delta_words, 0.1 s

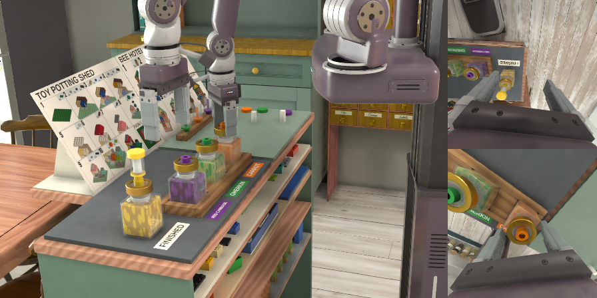R -22 547 1590, 1 100 0, -39 0 92, 74. L -123 380 1128, -1 100 0, -48 0 -88, 94. Base. Camera 1534, -2 36 93, 100 4 0

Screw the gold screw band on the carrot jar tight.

R down 1 tipaway 0 L right 0 B500500500
